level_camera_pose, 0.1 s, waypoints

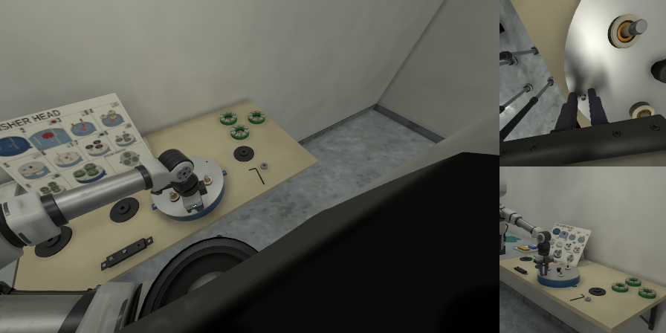R -178 540 250, 0 100 1, -39 0 92, 19. Base. Camera 603, 0 79 61, 100 0 0
R456635312500600501461500592019 B500500500

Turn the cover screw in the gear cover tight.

R455635313500600501444500583019 B499501500
